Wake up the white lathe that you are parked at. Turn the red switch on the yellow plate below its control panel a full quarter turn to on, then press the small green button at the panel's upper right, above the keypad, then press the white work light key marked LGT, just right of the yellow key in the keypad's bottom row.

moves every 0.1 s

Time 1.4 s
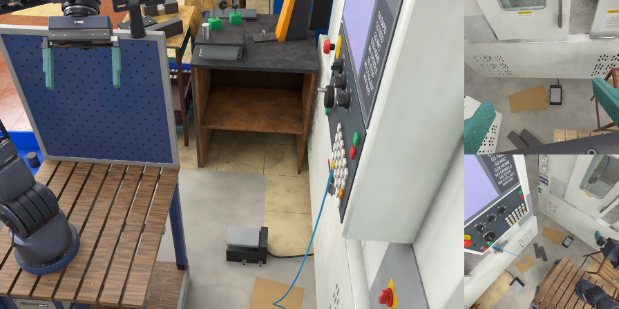C542 R431611421506568427401495487110e314618491

hold
R505505499500497500500
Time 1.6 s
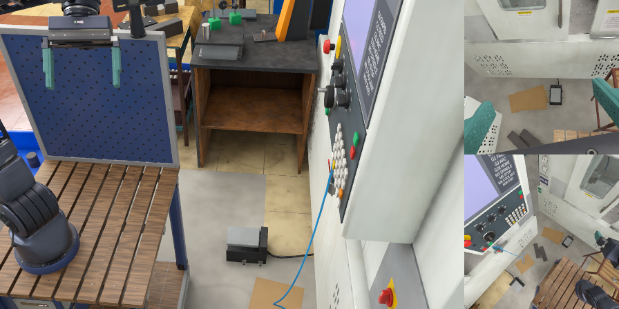C542 R431611421507568427401495486110e314618491

R514514497500494500495
R525525495501489500500
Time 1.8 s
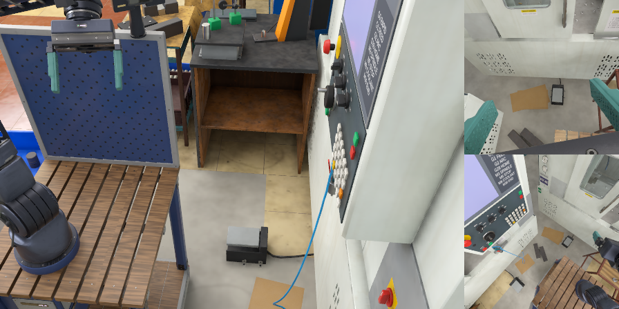C542 R434614420510568427402495482105e314618491

R535534493501485500496
R542540492501481499500
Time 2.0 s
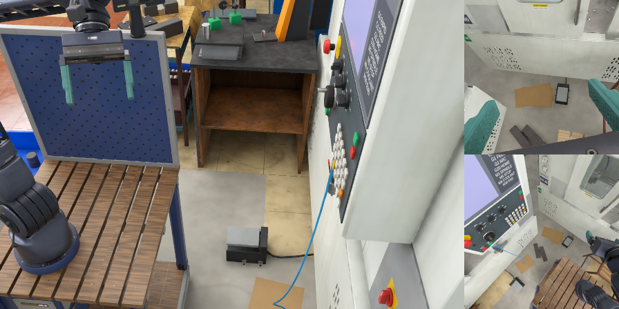C542 R440620419516568429404495473101e314618489

R546545491501480498496
R548547491501480498500
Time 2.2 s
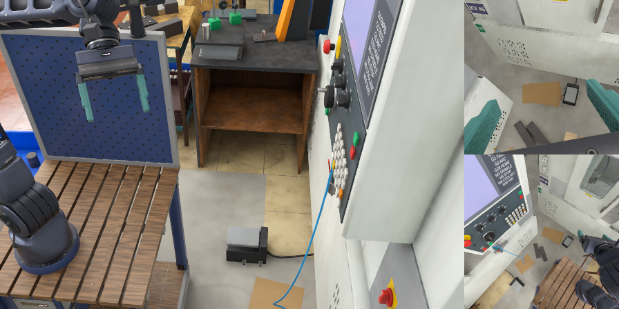C542 R448628417525568432408496462097e314617487

R549548491502481497496
R550547491502481497500
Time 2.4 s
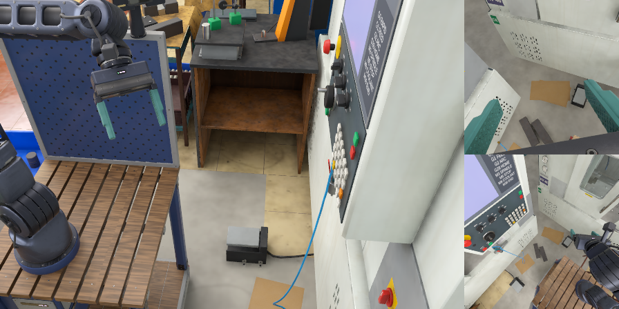C542 R456636416534569436412497452093e316616484

R550547491502482496496
R550547491502482496500
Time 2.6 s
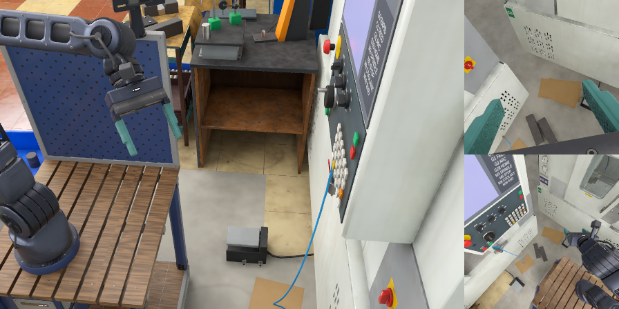C542 R465644414542569440418500443089e319615481

R550546492502483495497
R550546491502484494500
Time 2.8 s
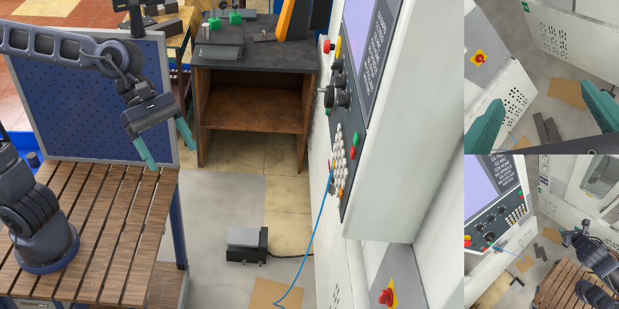C542 R471650413547568444423502437086e323614477

R550546492502485494496
R550546491502486494500
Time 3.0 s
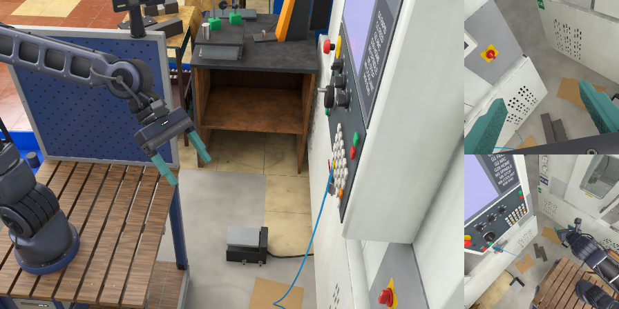C542 R482660411556567451430506429082e328612474

R550545491502487493496
R550545491502488493500
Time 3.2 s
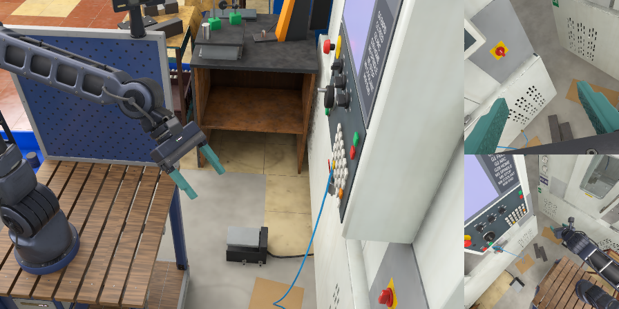C542 R491668409562565456436509424078e334611470

R550544491502488492497
R550544490501488492500
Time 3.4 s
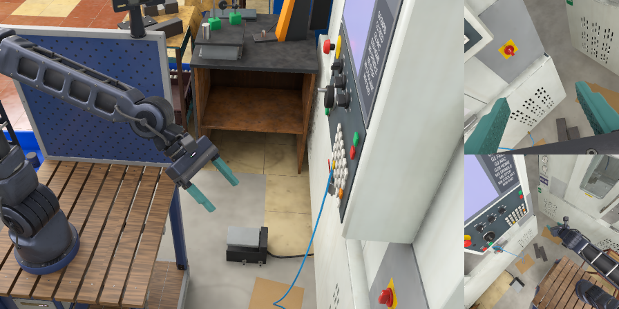C542 R499676407567563461442513419075e341611467

R550544491500489491496
R550544490500490491500
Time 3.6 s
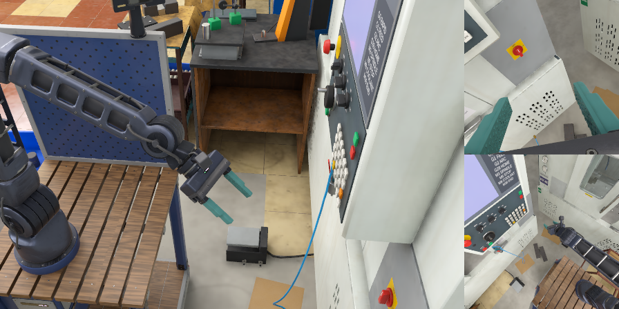C542 R508683405573559466448515416071e349610463

R551543491500491491496
R551542490499491491500
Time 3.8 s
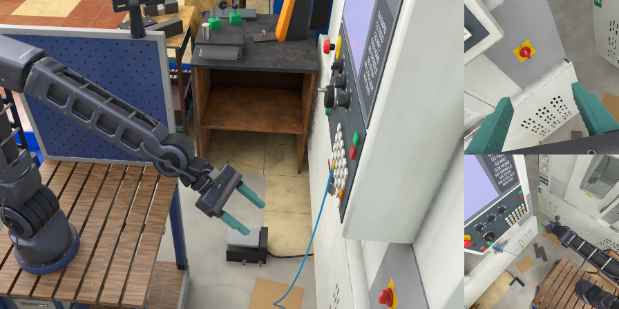C542 R517691404577556470453518413067e358611459

R551542490498492490496
R551542490497492490500e564512487
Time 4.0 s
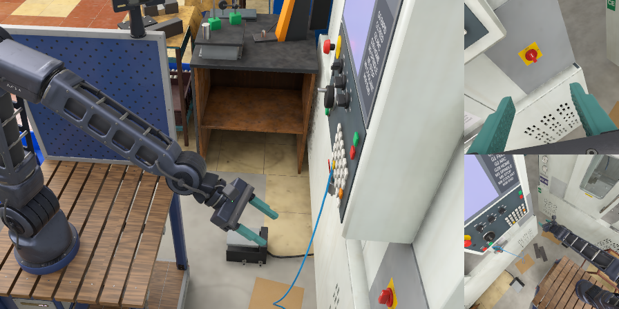C542 R525698402582551473459519411063e368612454

R551542491497493489497
R551542491496493489500
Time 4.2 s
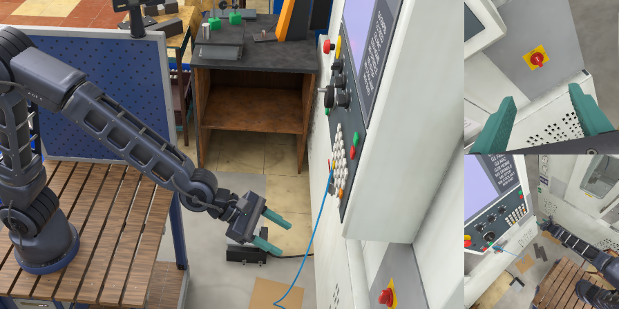C542 R534705400586545476464520409060e380614453

R551541489495493489500
R551541489494493489500
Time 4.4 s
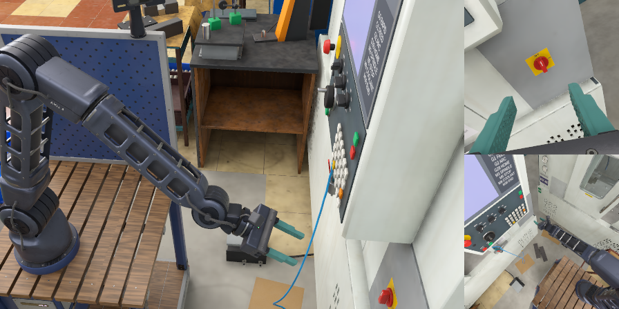C542 R543713398589539478469519407060e392618451

R551540489493494488500
R551540489493494487500
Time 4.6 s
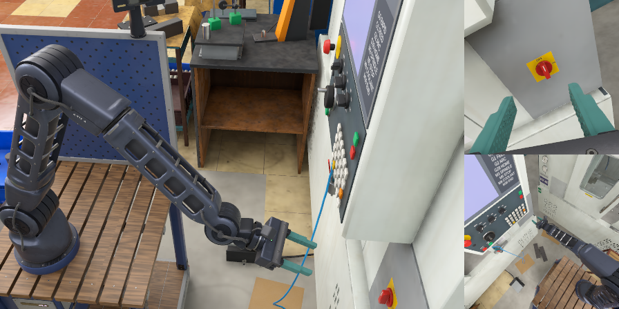C542 R552720396593532480474517405060e404623449

R551540490492494487500
R551540490491494487500
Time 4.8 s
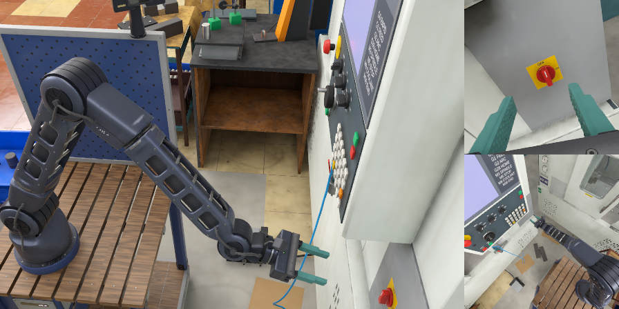C542 R561727394595524482478514403060e416629447

R550539490490494486500
R547537491489494486500
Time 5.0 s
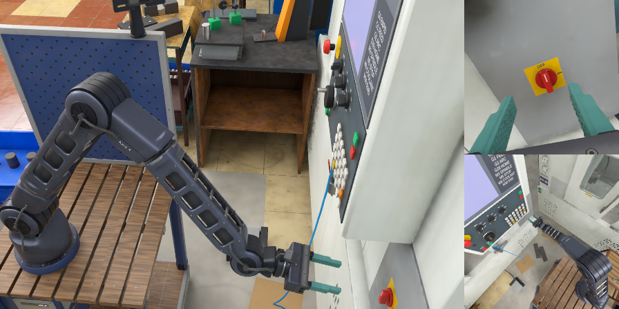C542 R570733393598515485483510402060e427637445

R543533492490495487500
R535527493491496489500
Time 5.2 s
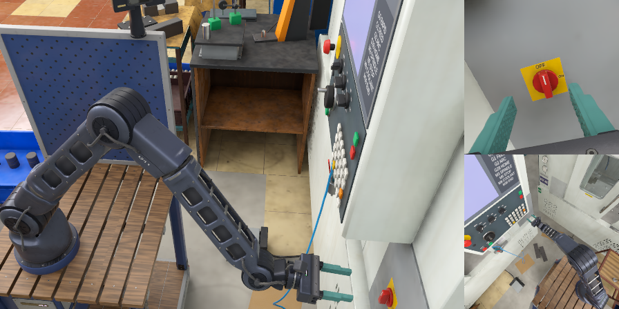C542 R577739391599507487487505401060e438646443

R527521494493497491500e535535496
R517513496495498494500e524524501
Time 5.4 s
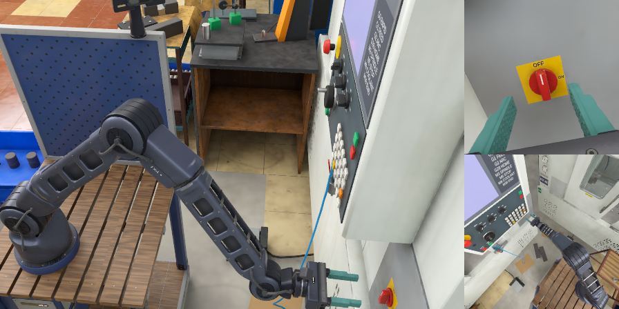C542 R581742390599503488488502401060e444652441

Re513513503
R503501500
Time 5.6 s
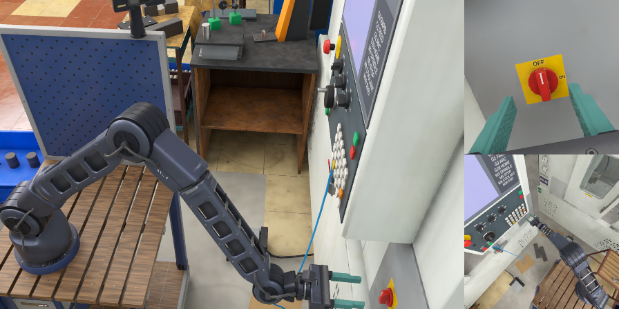C542 R583743390599500489489500401060e447655442

hold
hold
R507502499500499500480
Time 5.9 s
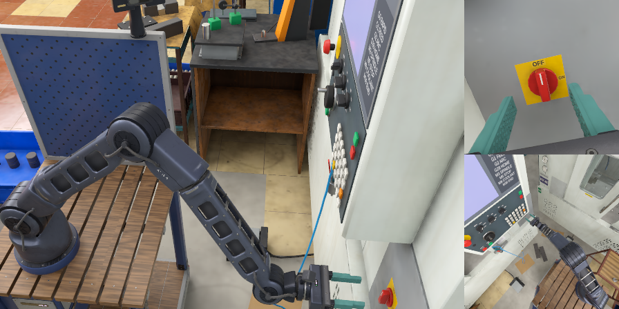C542 R583743390599500489489500401060e448656442

R515505498
R525507497
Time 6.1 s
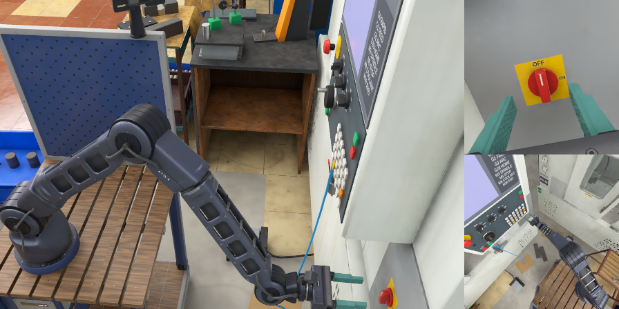C542 R584744390599500490490500401060e449657442

R529506497500499500500
R529503497
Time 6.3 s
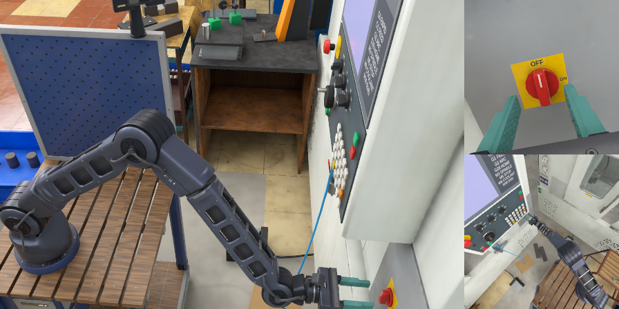C542 R589745389600500490490500400050e451660441

R525503498
R519501499
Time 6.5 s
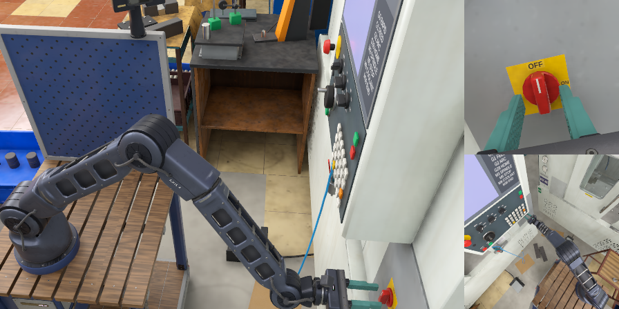C542 R594746388600500491491500400040e454663440

R513501499
hold
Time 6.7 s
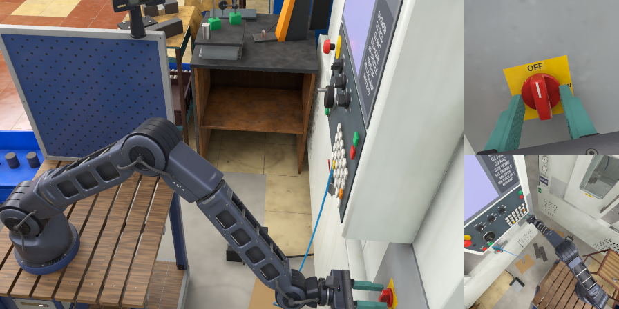C542 R597746388600500491491500400040e455665440

R503499500
hold
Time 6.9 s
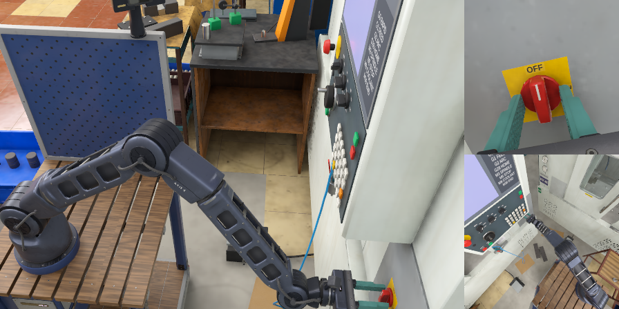C542 R598746388600500491491500400040e455665440

R500500500500500500460
R500500500
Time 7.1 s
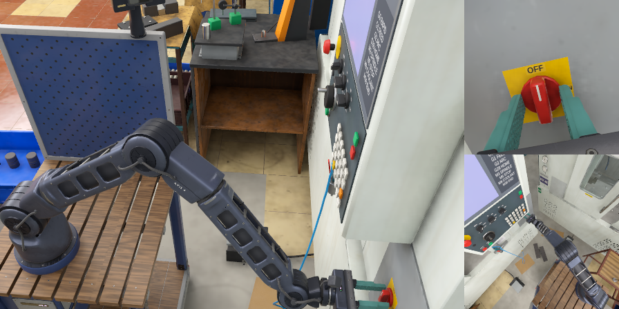C542 R598746388600500491491500400040e455666440

hold
hold
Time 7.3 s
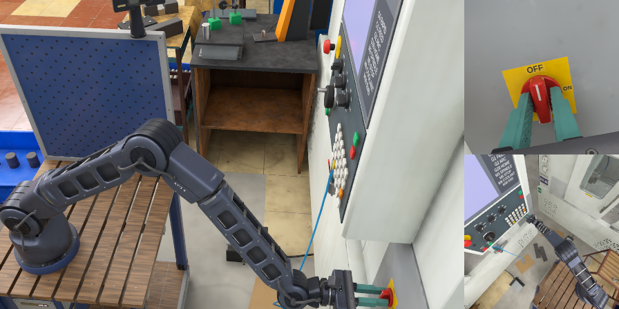C542 R598746388600500491491500400014e455666440

hold
hold
R500500500503500500500
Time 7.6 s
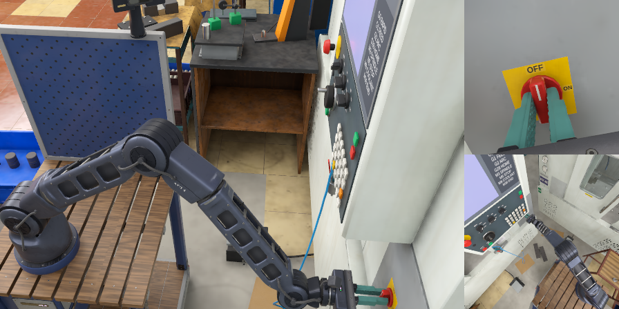C542 R598746388600500491491500400014e455666440

R500500500517500499500
R500500500535500497500
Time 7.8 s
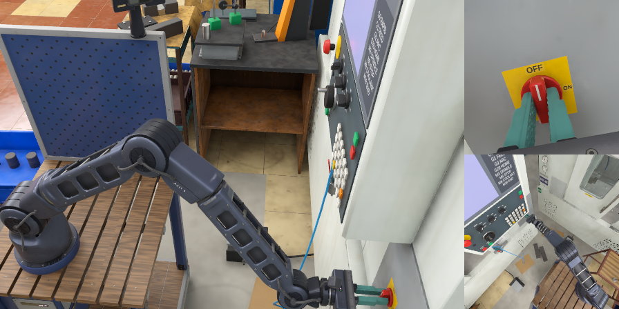C542 R598746388600500491491502400014e455665439

R500500500551500496500
R500500500561500495500
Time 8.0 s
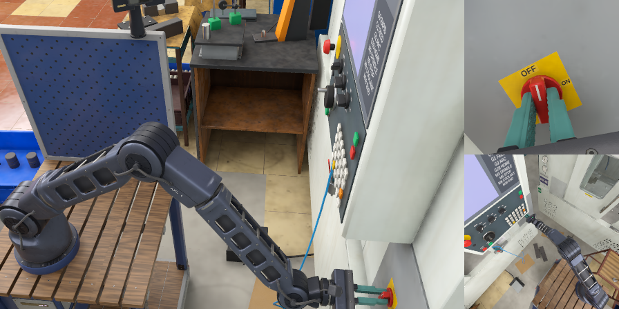C542 R598746388600500491491533406014e453665433

R500500500565500495500
R500500500566500494500
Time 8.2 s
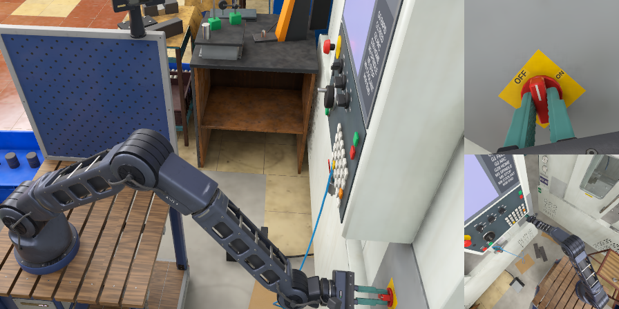C542 R598746388600500491493566425014e450664426

R500500500565500495500
R500500500562500495500
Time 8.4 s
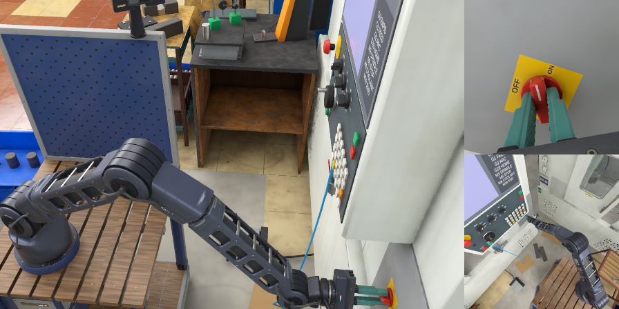C542 R598746388600500491495585448014e448665418

R500499500550500496500
R500499500534500497520
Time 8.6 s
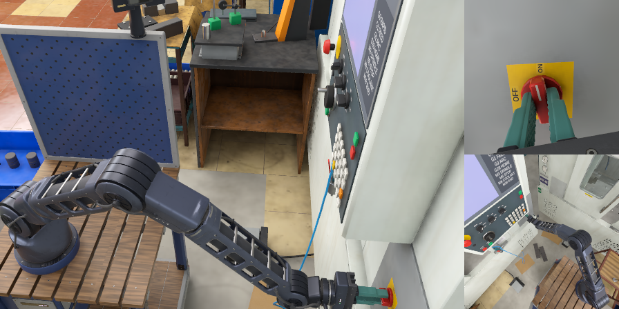C542 R598746388600500490498598482014e445666411

R500499500518500498500
hold
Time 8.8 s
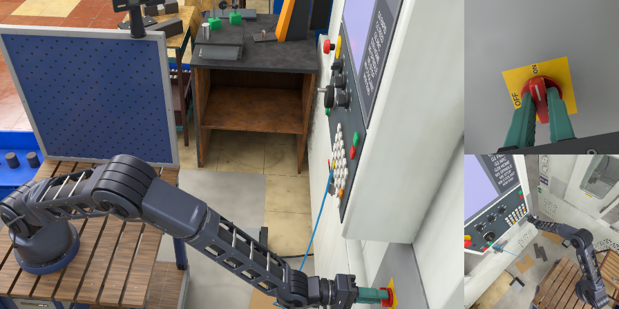C542 R598746388600500490500600503015e444666408

hold
hold
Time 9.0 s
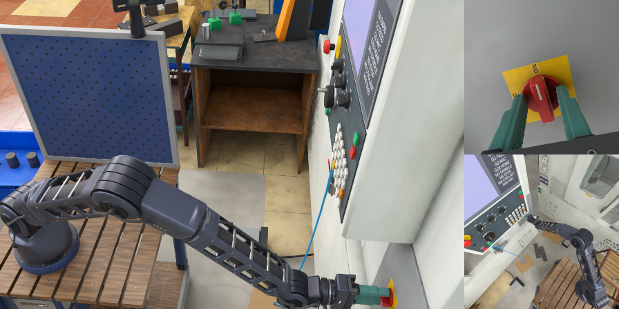C542 R598746388600500490501600504034e444666408

hold
hold
hold
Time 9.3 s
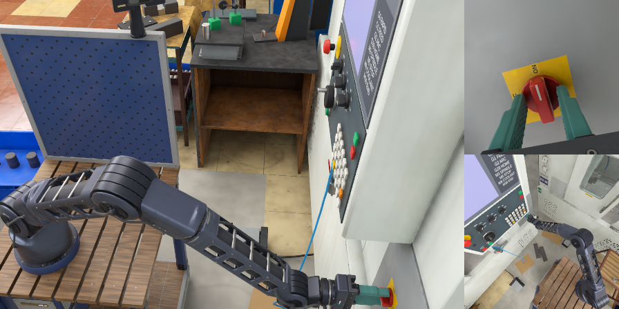C542 R598746388600500490501600505034e444666408

R490500501e493495496
R479498503
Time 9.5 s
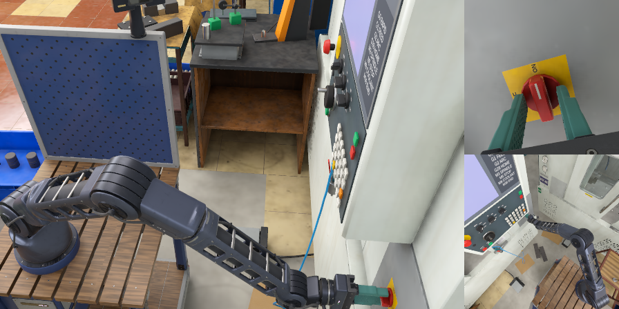C542 R598746388600500491501600505034e444666408

R465494505
R457489508500500500466
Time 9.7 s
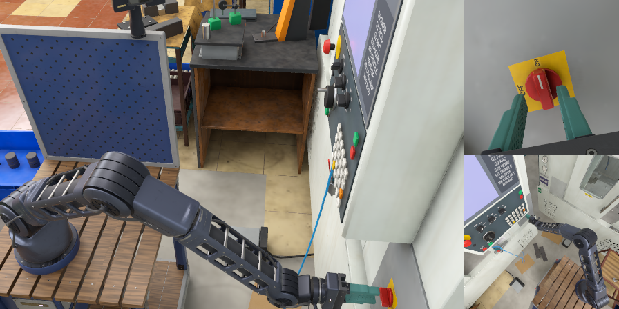C542 R590745389600500490501600505034e440663407

R451481511
R448475513499500501500
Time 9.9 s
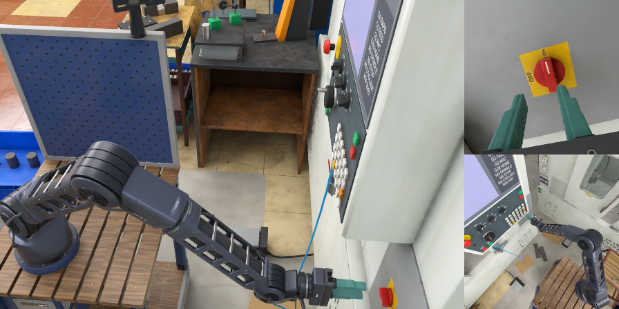C542 R584743391600500490501600505034e435657408

R449467515
R451462516
